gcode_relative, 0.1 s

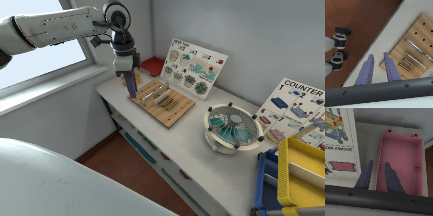R 546 -702 87, 49 -21 -85, -40 -91 0, 32. L 456 292 262, 0 0 -100, 91 41 0, 28. Base. Head 23 48. Camera 143 31 599, 62 26 -74, 39 -92 0

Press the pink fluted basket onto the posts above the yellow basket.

T1 G91 G1 X0.0 Y0.2 Z-12.5 A0.0 B0.0 C-0.2 S32.5
